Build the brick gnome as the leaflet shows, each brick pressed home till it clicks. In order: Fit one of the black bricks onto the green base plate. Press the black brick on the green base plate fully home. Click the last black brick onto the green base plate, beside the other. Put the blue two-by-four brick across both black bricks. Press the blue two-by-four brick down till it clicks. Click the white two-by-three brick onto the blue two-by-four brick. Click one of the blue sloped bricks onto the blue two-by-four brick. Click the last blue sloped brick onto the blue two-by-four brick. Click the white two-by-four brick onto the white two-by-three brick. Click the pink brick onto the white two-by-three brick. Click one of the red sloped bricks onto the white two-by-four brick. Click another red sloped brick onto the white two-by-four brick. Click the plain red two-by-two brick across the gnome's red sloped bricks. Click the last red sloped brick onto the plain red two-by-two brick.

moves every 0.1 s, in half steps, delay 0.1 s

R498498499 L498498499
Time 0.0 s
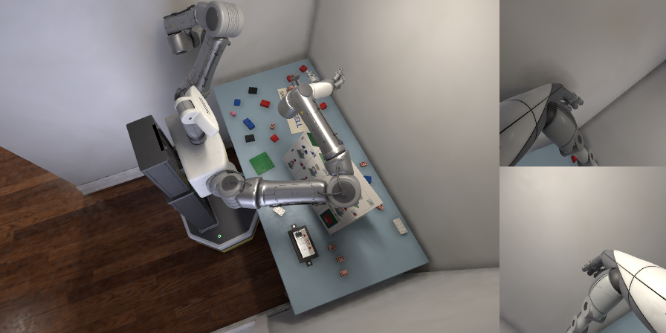C565 R562696438518528594598495483104t509490633i525612635m507613635r489613631e563700320 L467703507597522495496493400104t509510633i525388635m507387635r489387631e471643447

B497499500
B490497498
B480493496
L492496494 B470490494
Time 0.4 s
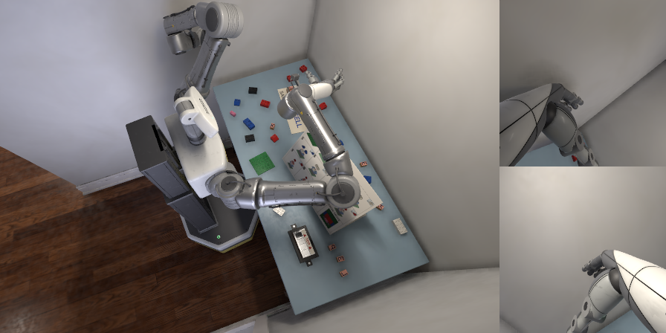C565 R560696436518528594598495482104t509490633i525612635m507613635r489613631e560700317 L466704505597523494496493400104t509510633i525388635m507387635r489387631e468643444

B460486493
B451484492
B444481490
B439480489
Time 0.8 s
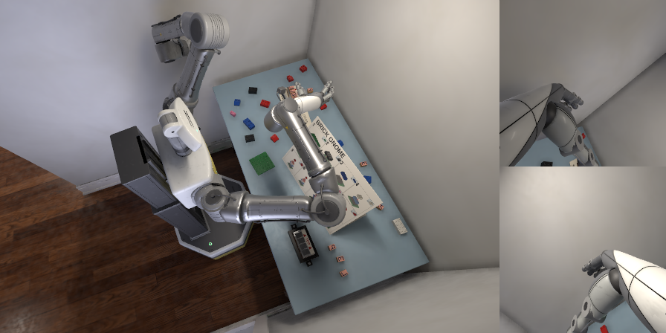C565 R546696419520528594598495480104t509490633i525612635m507613635r489613631e544700300 L453703490597522492493493400104t509510633i525388635m507387635r489387631e455643430

B435478488
B432478488
B431478488
B433478488
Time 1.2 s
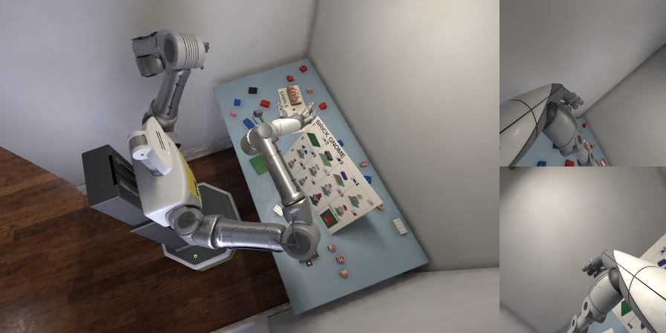C565 R526696395524528593597495477104t509490633i525612635m507613635r489613631e520700277 L436703470597522489490493401104t509510633i525388635m507387635r489387631e436643410

B436478489
B440480490
B446482491
B454485491
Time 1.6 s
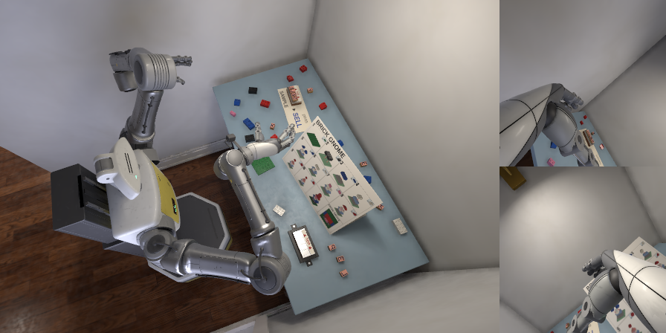C565 R507696374526528592596495474104t509490633i525612635m507613635r489613631e498700257 L419703451596522486487493401104t509510633i525388635m507387635r489387631e418644392

B462487493
B471491495
B482494497
B492497498
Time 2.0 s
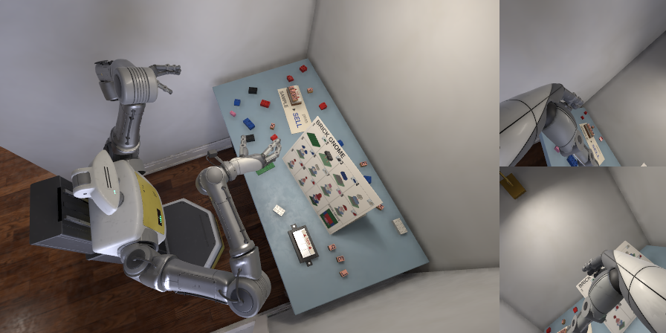C565 R497696364528527592596495472104t509490633i525612635m507613635r489613631e486701247 L411703443596522484486493401104t509510633i525388635m507387635r489387631e409644383

hold
hold
hold
hold
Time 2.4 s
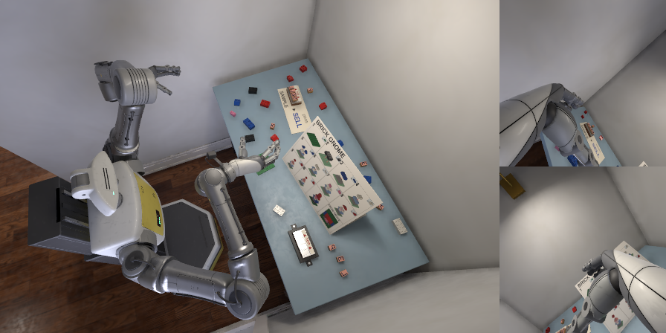C565 R498696364528528592596495472104t509490633i525612635m507613635r489613631e486700246 L411703443596523484485493401104t509510633i525388635m507387635r489387631e408644383

hold
hold
hold
hold
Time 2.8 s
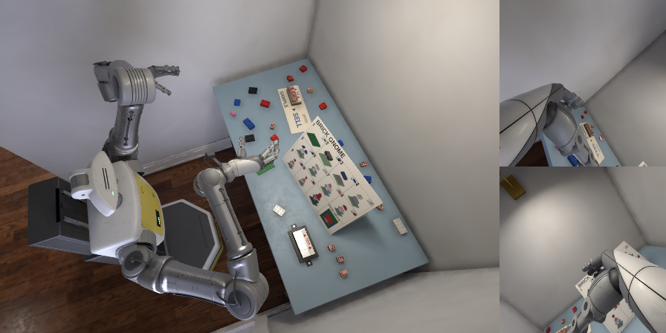C565 R497696364528528592596495472104t509490633i525612635m507613635r489613631e486700246 L411703443596522484485493401104t509510633i525388635m507387635r489387631e408643383

Li499500500m500507500r500502500
Li496500500m499528494r499521500
Li493500500m499554474r499555485
Li493500500m500554451r500562458
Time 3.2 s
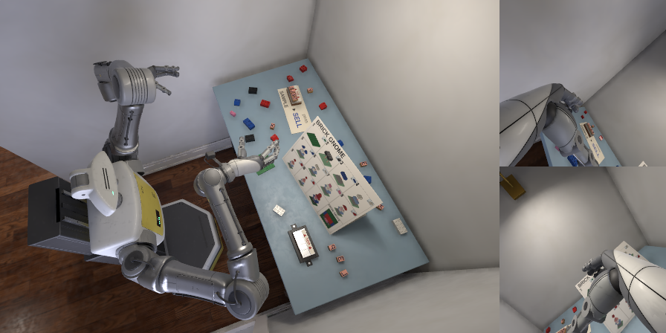C565 R497696364528528592596495472104t509490633i525612635m507613635r489613631e486700246 L411703443596522484485493401090t509510633i521388635m506421627r488415630e408643383

Lm501531458r501542444
Lm501510474r502514459
Lm501501491
Lm500501495r501500495
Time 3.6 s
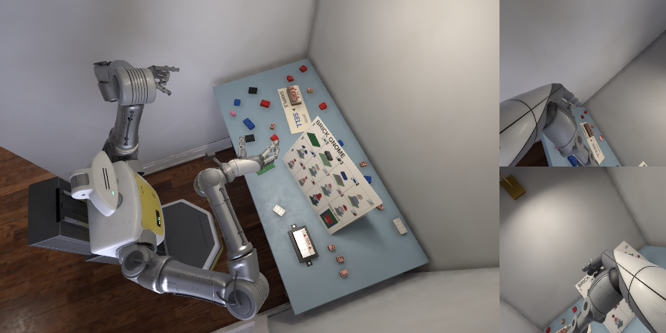C565 R497696364528528592596495472104t509490633i525612635m507613635r489613631e486700246 L411703443596522484485493401074t509510633i517388634m507453582r489457573e408643383

Lr500500498
hold
hold
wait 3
R514510497496502505500 L511498515507500505500t501495501i500508502
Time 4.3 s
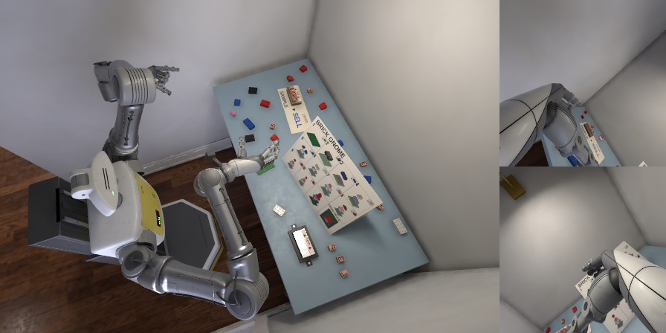C565 R497696364528528592596495472104t509490633i525612635m507613635r489613631e486700246 L411703443596522484485493401074t509510633i517388634m506453580r489457571e408643383

R535526492489504511500 L528498534513500511500t501492501i499512502
R562544490483506517500 L551500558520500521500t502489501i500513501
R578554487476508523500 L566502573527502525500t502490500i500511500
R585560486475510527500 L576504581530504527500t501491500i500509500
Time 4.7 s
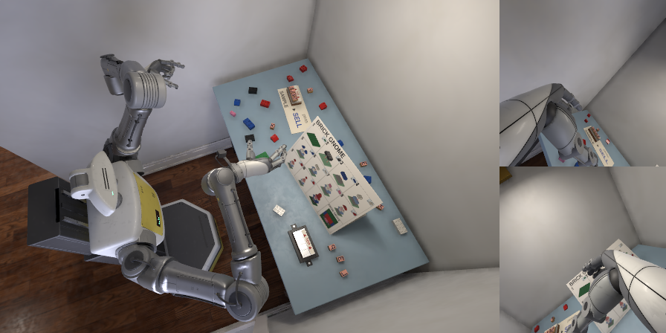C565 R508704362528541587595502469104t509490633i525612635m507613635r489613631e486703245 L420704453592536487484504401054t511498634i516403636m506453580r489457571e418651382

R584560487475510527500 L577506583530504527500t502491500i500509500
R582560489475510527500 L578506581530504527500t502490500i500510500e563562503
R578556487477510526500 L578506575530504527500t502491500i500503500e558562505
R564546490483508521500 L580504571530504527500t500498500i500503500e556564504
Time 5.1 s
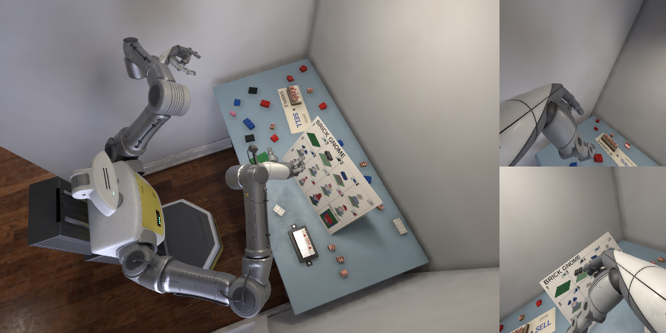C565 R526718359523560576591514461104t509490633i525612635m507613635r489613631e488706248 L436706470583556492477520405037t512486634i516414636m506453580r489457571e431662384

R546532492489506513500 L581502568532504527500t500498500e554566504
R524516494493504506500 L580498561532506527500e549566502
L579494552530506527500e544564498
L579490545530504527500t500498500e540562492
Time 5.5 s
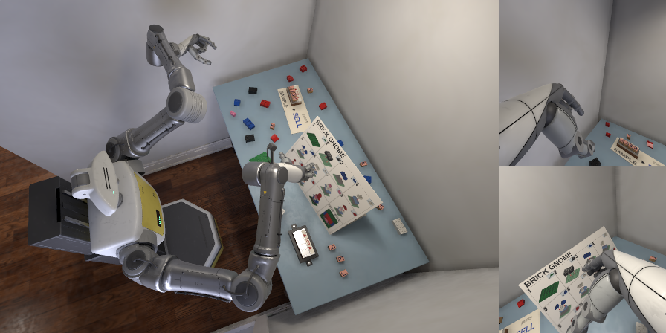C565 R532723358521566572589518457104t509490633i525612635m507613635r489613631e488707250 L452707483570572502467534412035t513485634i516415636m506453580r489457571e440674385

L579488539532502527500t500497499i500506499e537560488
L578488530532502527500t500501500i500501500
L578488526532500527500t499500500i500501500
L576488519530500527500t500499500i500498500
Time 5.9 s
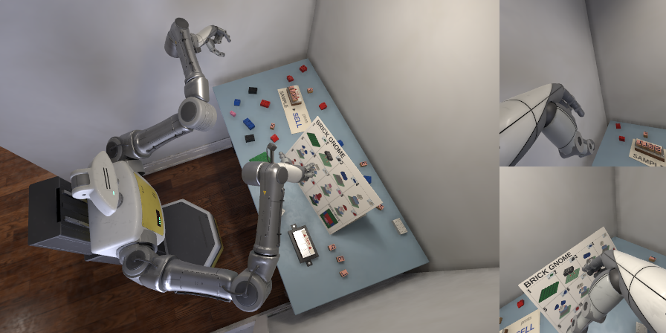C565 R532723358521566572589518457104t509490633i525612635m507613635r489613631e488707250 L468706491554582517457544421033t513484634i516417636m506453580r489457571e446686383

L574488514532500527500
L569490510532498527500t500499500i500499500e524556483
L567494509533498526500e521556485
L564496505533498526500e520556488
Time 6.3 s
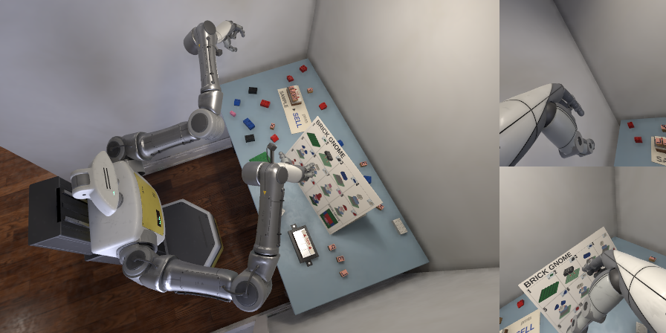C565 R532723358521566572589518457104t509490633i525612635m507613635r489613631e488707250 L482704494538586535448551431032t513483634i516416636m506453580r489457571e451696380

L563500503533498526500
L559500501533498526500
L556502500531498525500
L551504502531498525500
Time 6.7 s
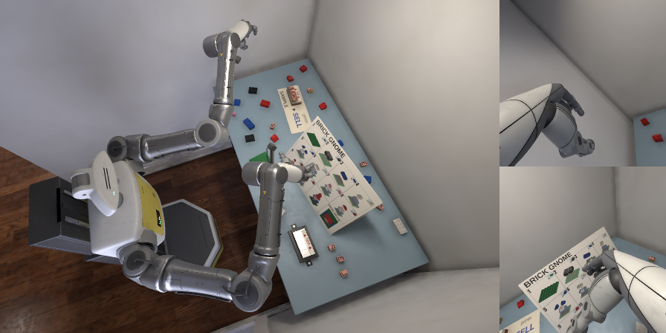C565 R532723358521566572589518457104t509490633i525612635m507613635r489613631e488707250 L494704496521581554439554442032t513483634i516416636m506453580r489457571e454708378

L549506502533500526500
L547508501533500526500
L544508502533500526500e508580518
L542510503533500526500e506592530
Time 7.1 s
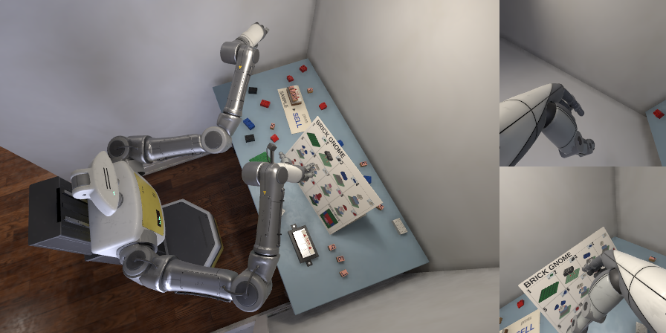C565 R532723358521566572589518457104t509490633i525612635m507613635r489613631e488707250 L504705497506570571429553454032t513483634i516416636m506453580r489457571e456720379

L542514503533500526500e502586529
L539514504533500526500
L535512503533500526500
R496500499 L531514503531500525500
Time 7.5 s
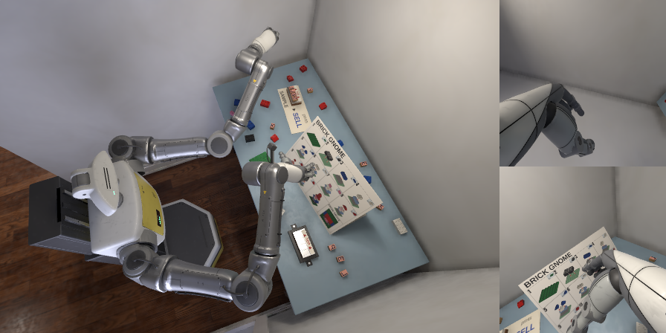C565 R532723358521566572589518457104t509490633i525612635m507613635r489613631e488707250 L512707498494552585419548466032t513483634i516416636m506453580r489457571e456734384

L530514505531502525500
L529514507531502525500
L527514508533502526500
L525514507533502526500
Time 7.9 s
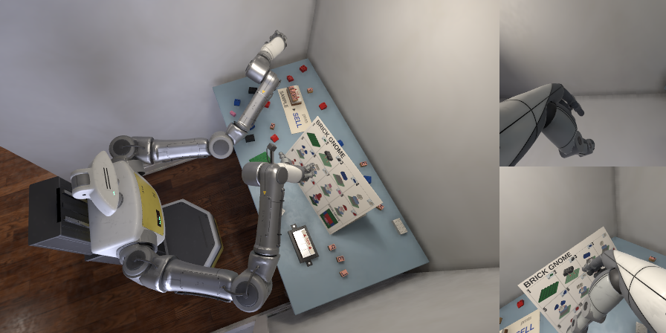C565 R532723358521566572589518457104t509490633i525612635m507613635r489613631e488707250 L518709499488530595411539476032t513483634i516416636m506453580r489457571e455744389

L525514507530502527500
L523514507530502527500
L520514510530502527500
L520514510530504527500
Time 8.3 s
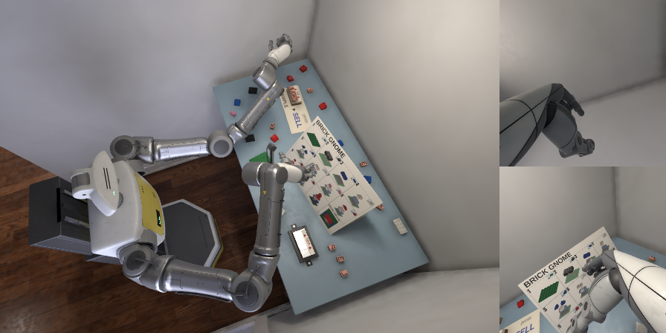C565 R532723358521566572589518457104t509490633i525612635m507613635r489613631e488707250 L524712501485506599405525484032t513483634i516416636m506453580r489457571e453752395

L519512512530504527500
L515512510532502527500
L513514511532502529500
L515514512530504529500
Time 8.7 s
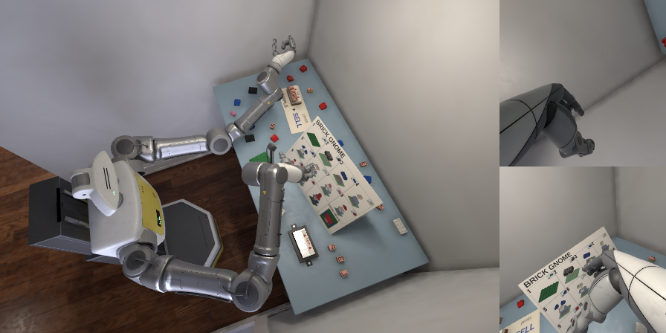C565 R532723358521566572589518457104t509490633i525612635m507613635r489613631e488707250 L528714503487482598401508489032t513483634i516416636m506453580r489457571e449758403

L512510513530504527500
L510508512530502527500
L508508512530502529500
L508508514530502529500
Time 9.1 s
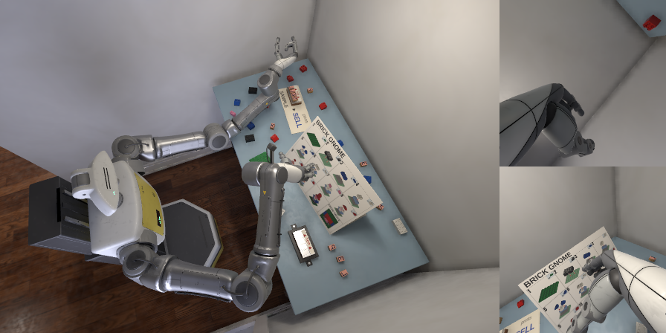C565 R532723358521566572589518457104t509490633i525612635m507613635r489613631e488707250 L532716506495460592401491490032t513483634i516416636m506453580r489457571e445763411

R498498499 L506506511530504529500
L506504513530504529500
L504502512530502529500
L502502511530502529500
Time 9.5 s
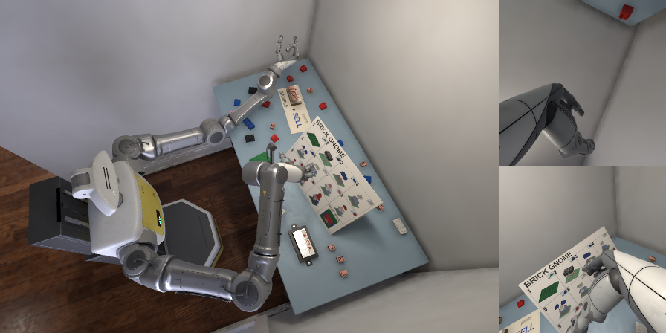C565 R532723358521566572589518457104t509490633i525612635m507613635r489613631e488707250 L534717508506442581405473488032t513483634i516416636m506453580r489457571e440765420

L502500511530504529500
L500500511530504529500
L501498509530502527500
L500498506530502527500
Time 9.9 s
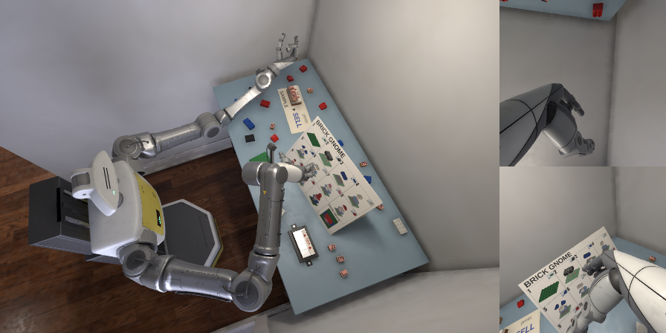C565 R532723358521566572589518457104t509490633i525612635m507613635r489613631e488707250 L536717510520429567411458482032t513483634i516416636m506453580r489457571e434766429

L498496506530504529500
L499496504530504529500
L499496504530504529500
L497496503530504529500
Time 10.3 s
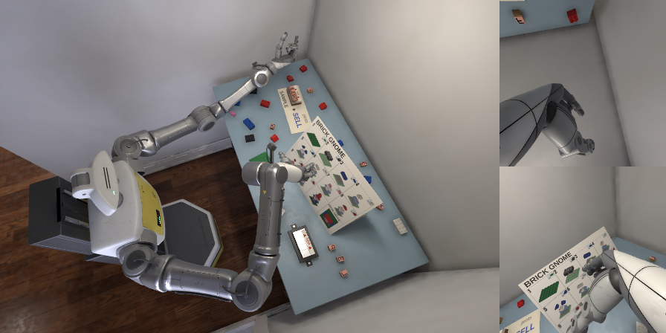C565 R532723358521566572589518457104t509490633i525612635m507613635r489613631e488707250 L538717511536422551420446473032t513483634i516416636m506453580r489457571e427764439

L496496500530504529500
L497496497532504529500
L495498496532504529500
L493500495530504529500
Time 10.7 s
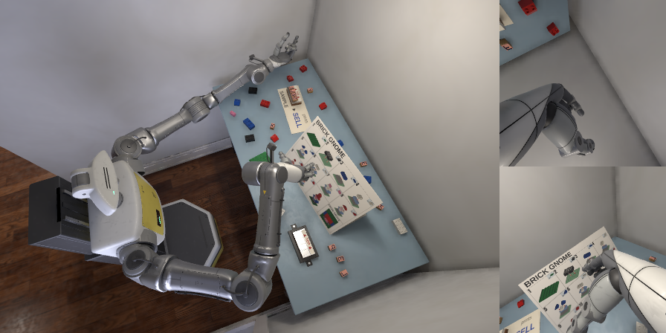C565 R532723358521566572589518457104t509490633i525612635m507613635r489613631e488707250 L538717511553422533432438462032t513483634i516416636m506453580r489457571e419758449

L494502493529504530500
L493502491529504530500
L493504491529502530500
L491510490529504530500
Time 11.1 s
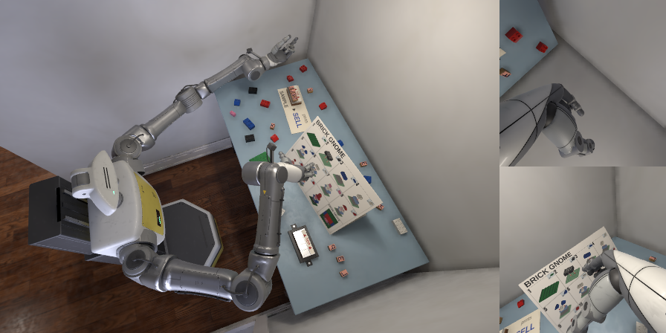C565 R532723358521566572589518457104t509490633i525612635m507613635r489613631e488707250 L538719511569429517444434450032t513483634i516416636m506453580r489457571e411750457

L489514489529504530500
L484516492527504530500
L485518488526504532500
L483522489528504532500
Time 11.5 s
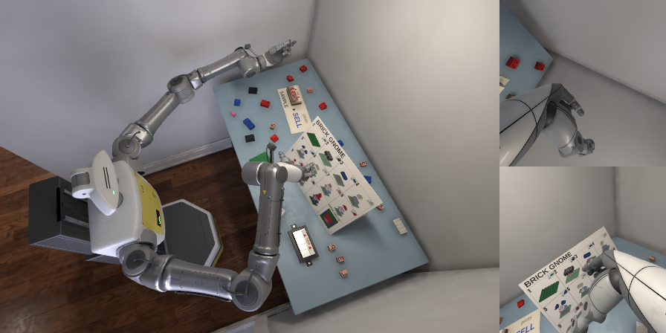C565 R532723358521566572589518457104t509490633i525612635m507613635r489613631e488707250 L537724510582443502457434438032t513483634i516416636m506453580r489457571e404736463

L481526488528504532500
L476532489526502532500
L474534490526502533500
L471540491526504533500
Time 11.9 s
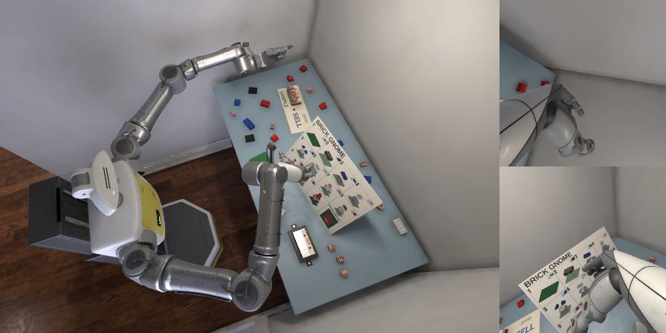C565 R532723358521566572589518457104t509490633i525612635m507613635r489613631e488707250 L534732508593464492470439427032t513483634i516416636m506453580r489457571e399724465

L468536494526504532500
L471536493522502528500
L477530493517502522500
L485516494510500512500
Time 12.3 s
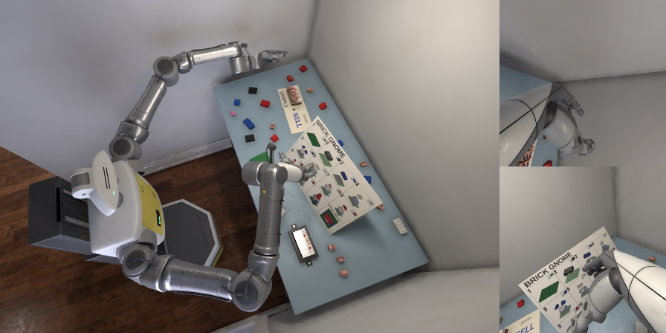C565 R532723358521566572589518457104t509490633i525612635m507613635r489613631e488707250 L529739509598483486479447418032t513483634i516416636m506453580r489457571e396713465

L493506491
L497502492499500502500
hold
hold
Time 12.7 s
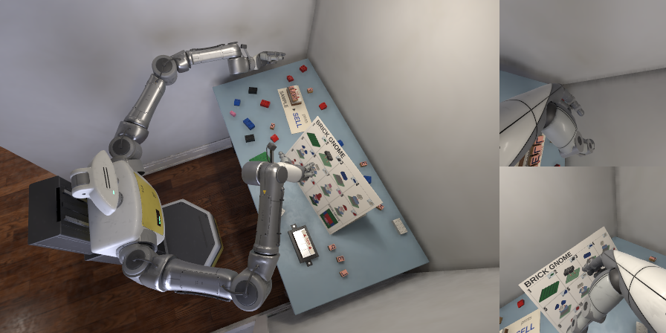C565 R532723358521566572589518457104t509490633i525612635m507613635r489613631e488707250 L528740508598486486480447418032t513483634i516416636m506453580r489457571e396712465

hold
L498498495
hold
R497496497
R498496495
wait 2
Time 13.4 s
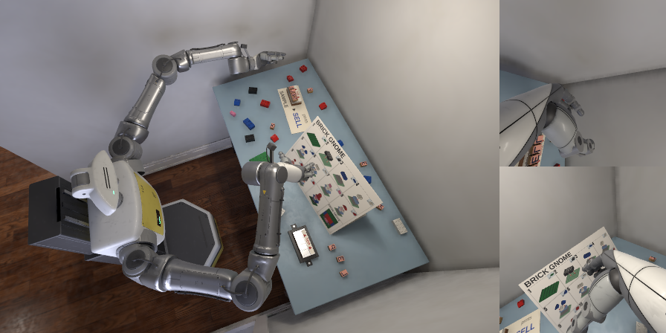C565 R532723358522566572589518457104t509490633i525612635m507613635r489613631e488707249 L528740508598486486480447418032t513483634i516416636m506453580r489457571e396712465

hold
L482508495507502505500
L464520493511502511500
L445530494517504517500e463492513
L436538493521506523500e458478508
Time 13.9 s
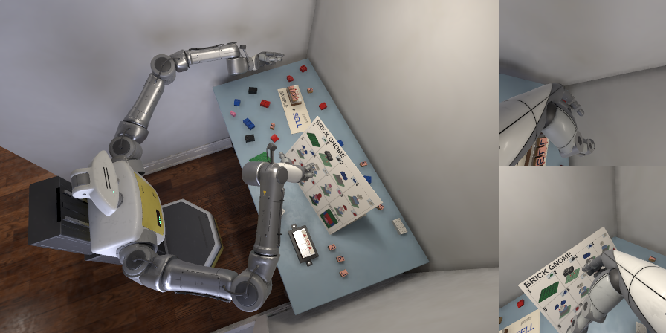C565 R532723358521566572589518457104t509490633i525612635m507613635r489613631e488707249 L524744508598491484482450415032t513483634i516416636m506453580r489457571e390712467

L431542490526506527500e459470506
L430544488525506529500e459474506
L431542490525506529500e460476504
L431544490525506529500e463480503
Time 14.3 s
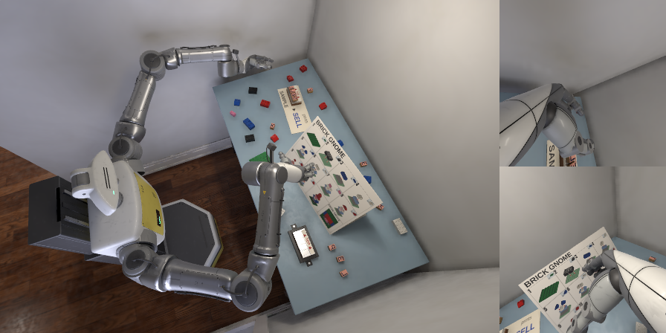C565 R532722358521566572589518457104t509490633i525612635m507613635r489613631e488707249 L510753507597513481487462408032t513483634i516416636m506453580r489457571e380707469

L431544490525506529500e468478500
L431546490525506529500
L432544489525506529500
L433544489525508529500
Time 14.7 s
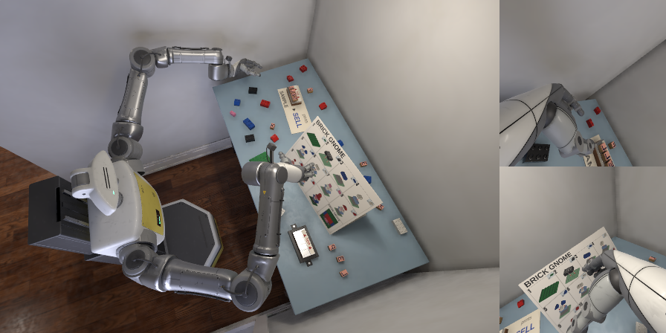C565 R532723358521566572589518457104t509490633i525612635m507613635r489613631e488707249 L496764506592536481489477403032t513483634i516416636m506453580r489457571e371704469

L433544491525508531500
L433546491523506530500
L440546490523506528500
L450548489522506528500e496496499
